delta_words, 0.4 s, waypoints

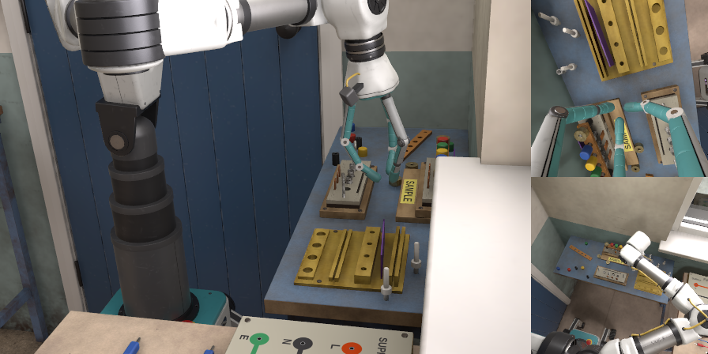R 167 474 1048, 15 99 2, -49 6 87, 18, tips 0 -16 199, 13 8 200, -13 8 199. Base. Camera 569, -3 41 91, 100 7 0

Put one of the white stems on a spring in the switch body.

R right 39 down 1 near 88 tipaway 3 cw 36 tipright 6i500500500m500500500 B500500500
